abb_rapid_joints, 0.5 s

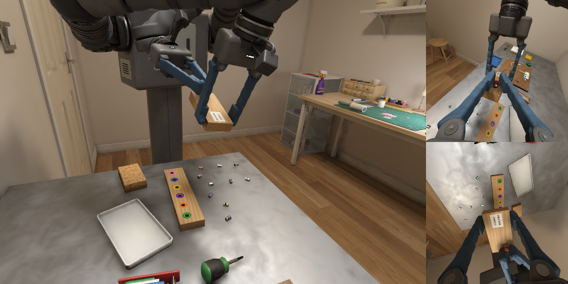R joints 100 22 -95 67 -126 144 4, 555 -158 265, -36 -8 -93, -22 -96 17, 59. L joints 126 -19 -113 108 -157 113 -78, 489 -149 314, 93 6 -37, 9 -99 7, 8. Camera 913 -455 413, -71 57 -41, 61 79 4
T_ROB_R: MoveAbsJ [100.3,21.9,-94.9,66.8,-126.1,144.1,4.5], vmax, fine, tool0;
T_ROB_R: g_MoveTo 58.7;
T_ROB_L: MoveAbsJ [126.1,-18.7,-112.6,108.4,-157.2,113.4,-78.4], vmax, fine, tool0;
T_ROB_L: g_MoveTo 8.4;

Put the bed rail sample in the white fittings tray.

T_ROB_R: MoveAbsJ [100.3,21.9,-95.0,66.7,-126.1,144.2,4.4], vmax, fine, tool0;
T_ROB_R: g_MoveTo 47.7;
T_ROB_L: MoveAbsJ [125.5,-19.3,-113.0,108.6,-157.7,113.9,-77.8], vmax, fine, tool0;
T_ROB_L: g_MoveTo 6.6;
